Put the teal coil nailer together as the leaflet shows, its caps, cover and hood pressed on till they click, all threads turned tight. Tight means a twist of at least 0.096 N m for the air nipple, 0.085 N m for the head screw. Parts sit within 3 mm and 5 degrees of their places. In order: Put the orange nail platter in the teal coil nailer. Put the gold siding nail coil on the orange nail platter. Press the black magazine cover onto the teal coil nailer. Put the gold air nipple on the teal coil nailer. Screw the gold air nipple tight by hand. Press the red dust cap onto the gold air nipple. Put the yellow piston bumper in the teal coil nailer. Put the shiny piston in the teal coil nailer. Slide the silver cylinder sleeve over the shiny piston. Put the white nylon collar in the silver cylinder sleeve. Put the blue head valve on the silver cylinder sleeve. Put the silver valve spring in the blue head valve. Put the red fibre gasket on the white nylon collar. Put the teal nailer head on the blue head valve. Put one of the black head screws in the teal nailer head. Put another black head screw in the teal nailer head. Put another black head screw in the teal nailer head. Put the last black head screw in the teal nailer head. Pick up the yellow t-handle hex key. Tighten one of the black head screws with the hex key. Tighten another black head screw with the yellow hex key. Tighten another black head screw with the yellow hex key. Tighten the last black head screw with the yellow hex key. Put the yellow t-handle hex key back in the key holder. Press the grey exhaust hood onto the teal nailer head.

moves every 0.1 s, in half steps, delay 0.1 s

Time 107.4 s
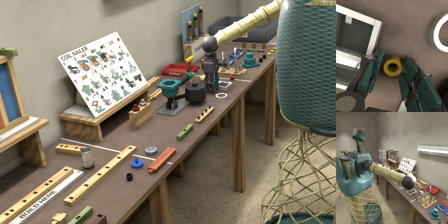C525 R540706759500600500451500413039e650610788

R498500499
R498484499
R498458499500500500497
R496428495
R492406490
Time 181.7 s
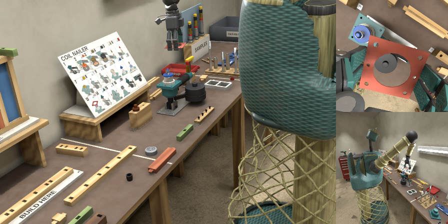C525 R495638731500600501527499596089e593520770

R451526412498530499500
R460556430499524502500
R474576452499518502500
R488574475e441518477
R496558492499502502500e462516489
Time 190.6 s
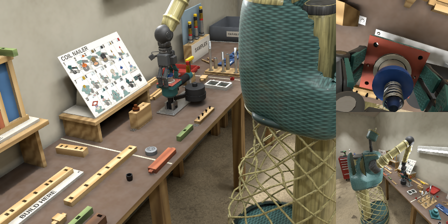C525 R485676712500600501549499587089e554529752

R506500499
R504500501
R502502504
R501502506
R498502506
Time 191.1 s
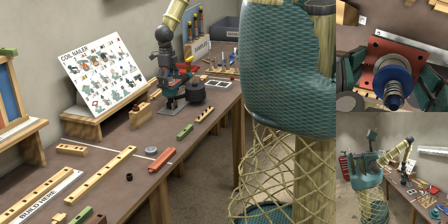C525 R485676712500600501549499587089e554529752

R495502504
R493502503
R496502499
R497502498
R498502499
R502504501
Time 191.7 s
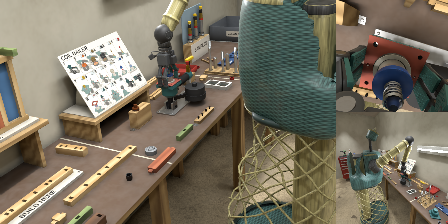C525 R485676712500600501549499587090e554529753

hold
hold
hold
R500504500500500500510
hold
hold
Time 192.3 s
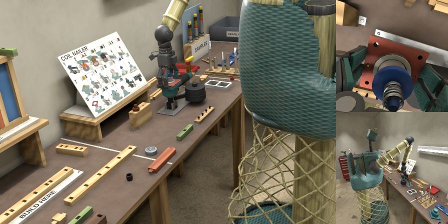C525 R485676712500600501549499587091e554529752

hold
hold
hold
R502470501
R505438503500502500500
R514412512500510500500e560450504
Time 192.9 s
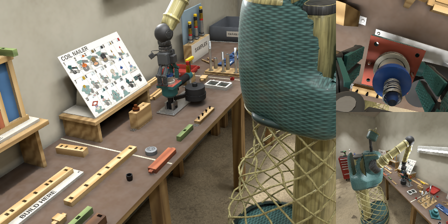C525 R485672713500600501549499587100e555528753

R527404525500520500500
R543414543500532500500
R561436560500542500500
R574464573499548497500
R579486576499550497500
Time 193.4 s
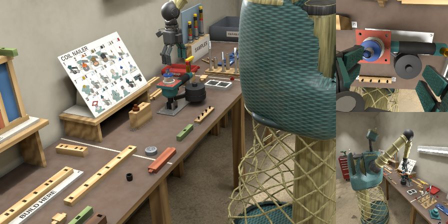C525 R496652723500600501571500571100e576514755

R581500578501550498500
R581506580501548498500e570476506
R582508579501548498500e569480505
R582508579501548498500e569482505
R581508580501548498500e567484504
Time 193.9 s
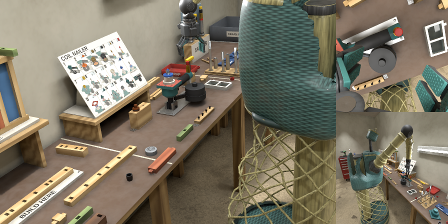C525 R518652744500600500595500532100e597508759

R582508579501546498500e564486502
R582506579501546498500e562488500
R581506580503548499500e561490502
R581508580503548499500e558492500
R581508580501548498500e554494498
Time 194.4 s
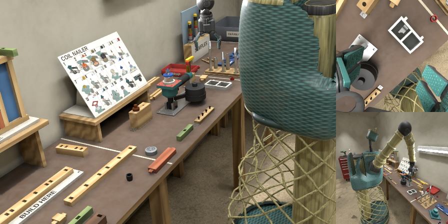C525 R540654765500600500599500489100e616505760

R583506581501548498500e553494497
R584506580501548498500
R582508579501548498500
R581508580501548498500
R580506582504546498500
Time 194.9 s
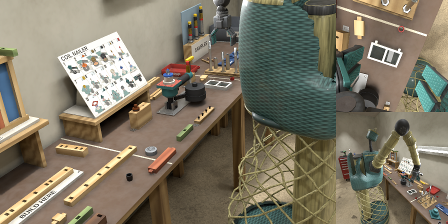C525 R562656787500600499585500447100e632505761

R581506580504546498500
R583506581501548498500
R583506581501548498500
R582508583501548498500
R579508584501548498500
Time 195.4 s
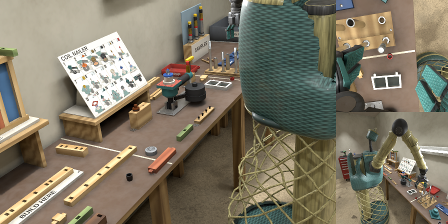C525 R584658808499600499554500416100e645507762

R575506586502548497500
R570504590504546498500
R562508594503546499500
R554512599501548498470
R543526601501546498500
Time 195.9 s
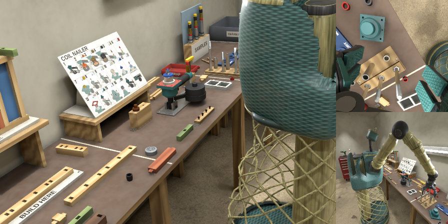C525 R602660832499600500513500401100e651513766

R528544595501540498500
R512568575501532498500e486568560
R502584554503522499500e487572559
R499580531503512499500e483560547
R497562512
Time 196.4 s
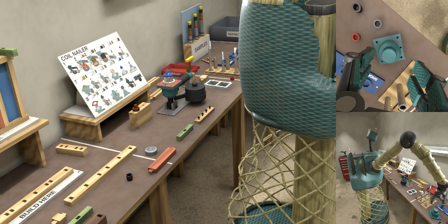C525 R608676852500600499483499402070e649528780

R496532499
R496508495503500499500
hold
hold
hold
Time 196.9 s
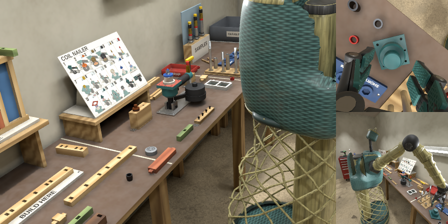C525 R607682853500600500481500402070e646533784

hold
R501518503499498502484
R501538503499496502500
R497548501e508536520
R496546499e517540521
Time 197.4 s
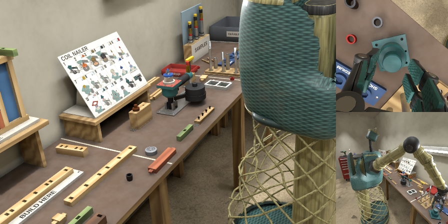C525 R607688853500600499483499401054e646537786

R499540497e512534518
R501528498e502522511
R498518499
hold
R498500499
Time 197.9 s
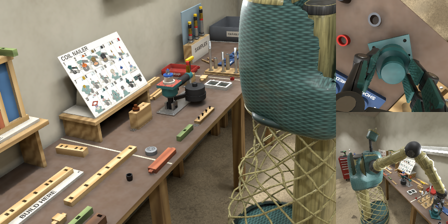C525 R607696853500600500483500401054e648544790

hold
hold
hold
R499498497502500501472
hold
hold
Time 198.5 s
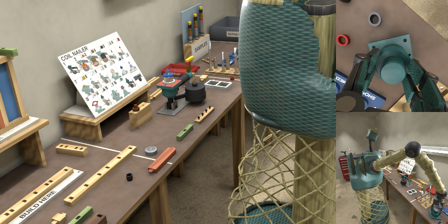C525 R607696853499600500483500401047e648544790

hold
hold
hold
R500484500
R498456499500498500500
R495422497500490500500
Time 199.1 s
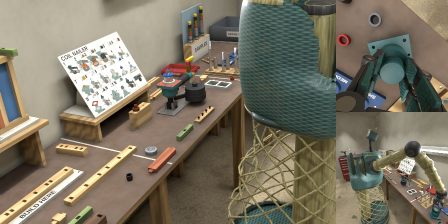C525 R607694853499600500483500401038e648544790

R494396491501480498500
R487386487501466498500
R479384481498448499500
R473390475498430499500
R469400470500416500500
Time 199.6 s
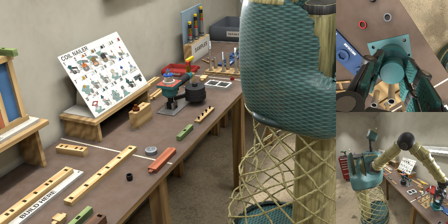C525 R604668851500600500515500401038e657530780

R465412470500410500500
R462420467500408500500
R457430464500408500500
R449436457500408500500
R443440448500410500500
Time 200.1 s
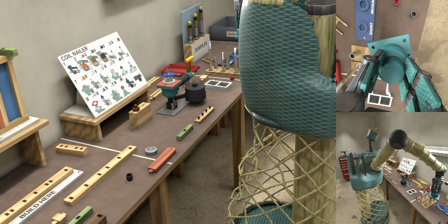C525 R594646842500600501584500446038e672528773

R437446443500410500500e514508500
R433456438500410500500e506510506
R428462438500408500500e498514511
R426470434497410501500e490514515
R421478431497410501500
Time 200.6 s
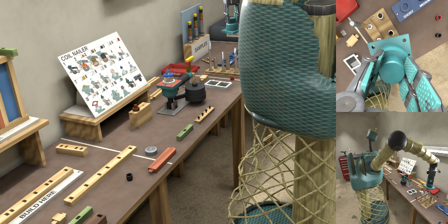C525 R576634826500600501596499527038e674530773

R416484427499412502500
R414490424499416502500
R415494422499418502500
R418496421499418502500
R419496422499420502500
